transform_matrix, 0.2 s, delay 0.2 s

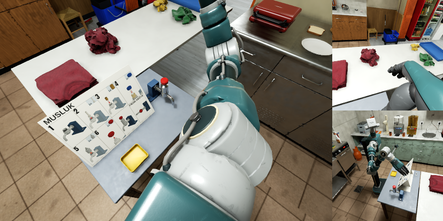R 481 -528 524, 34 29 -89, 69 -72 3, 96, tips 15 -12 123, 21 106 124, 4 106 125, -13 107 122, -28 104 102. Base. Head -57 57. Camera 89 -66 728, 29 -45 -84, -84 -54 0
matrix: 0.638 0.690 0.342 0.481 0.625 -0.724 0.293 -0.528 0.450 0.027 -0.893 0.524; gripper: 0.096; thumb: 0.015 -0.012 0.123; index: 0.021 0.106 0.124; middle: 0.004 0.106 0.125; ring: -0.013 0.107 0.122; little: -0.028 0.104 0.102
base: 0.000 0.000 0.000
head: -0.999 0.998

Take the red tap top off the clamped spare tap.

matrix: 0.722 0.514 0.464 0.436 0.459 -0.857 0.234 -0.522 0.518 0.044 -0.854 0.441
head: -0.999 0.997
